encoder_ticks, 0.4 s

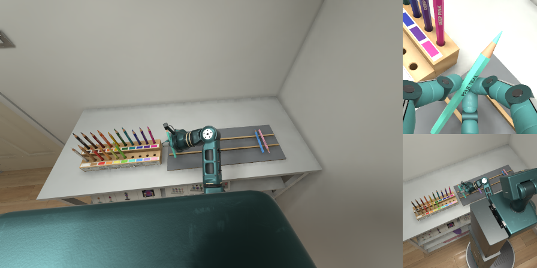R joints -87 25 94 67 -97 67, -67 516 119, -47 56 -68, 85 48 -19, 8, tips 0 -19 152, 8 4 152, -8 4 152. Torso joints 569. Base. Head 85 52. Camera 37 75 717, 5 61 -79, 100 -9 0
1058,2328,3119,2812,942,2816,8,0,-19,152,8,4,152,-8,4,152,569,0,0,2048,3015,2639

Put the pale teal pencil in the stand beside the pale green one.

948,2199,3151,2976,1128,2426,0,0,-13,149,6,3,150,-4,3,150,569,0,0,2048,3014,2639
